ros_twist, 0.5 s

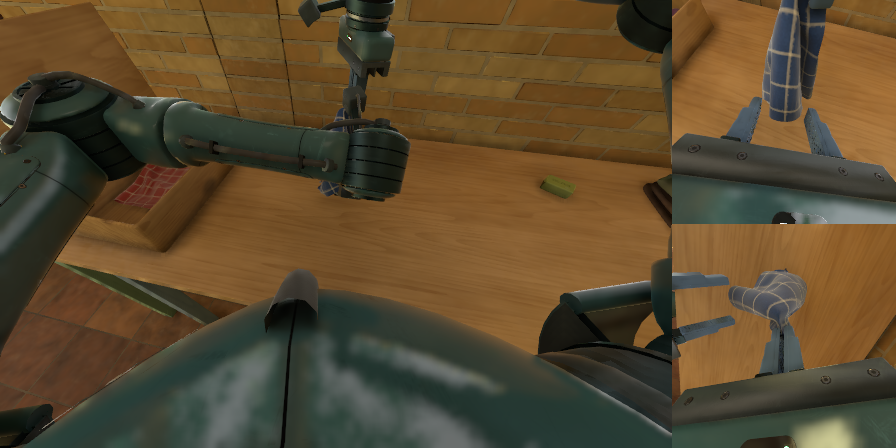R 536 -107 293, 5 8 -100, 98 18 7, 3. L 445 -74 219, 77 1 -63, -14 -97 -18, 55. Base. Head -8 52. Camera 103 -11 494, 61 -9 -79, -14 -99 0

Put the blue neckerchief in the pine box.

right_twist: {linear: {x: 0.000, y: 0.000, z: 0.000}, angular: {x: 0.00, y: 0.00, z: 0.00}}
right_gripper: {position: 0.005}
left_twist: {linear: {x: 0.051, y: 0.007, z: -0.037}, angular: {x: 0.05, y: -0.04, z: 0.07}}
left_gripper: {position: 0.055}
cmd_vel: {linear: {x: 0.000, y: 0.000}, angular: {z: 0.000}}
head: {pan: 0.00, tilt: 0.00}
